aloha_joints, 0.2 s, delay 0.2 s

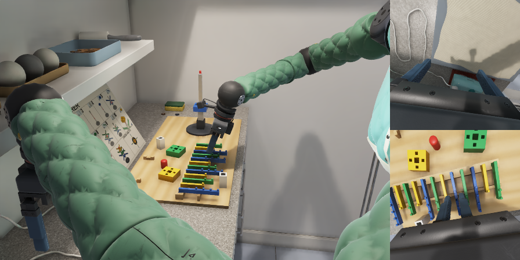R joints 30 66 -52 130 -134 79 60, 598 -332 87, 33 0 -94, -3 -100 -1, 20. L joints 70 50 -68 99 78 -98 46, 808 303 244, 0 0 -100, 0 100 0, 110. Torso joints 872. Base. Camera 488 787 642, 13 -91 -40, -99 -14 -2
[1.215, 0.870, -1.181, 1.731, 1.358, -1.712, 0.801, 1.00, 0.532, 1.156, -0.906, 2.266, -2.346, 1.372, 1.044, 0.18, 0.872, 0.000, 0.000, 0.000]

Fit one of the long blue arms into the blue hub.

[1.215, 0.870, -1.181, 1.731, 1.358, -1.711, 0.800, 1.00, 0.528, 1.157, -0.906, 2.263, -2.348, 1.366, 1.042, 0.18, 0.872, 0.000, 0.000, 0.000]
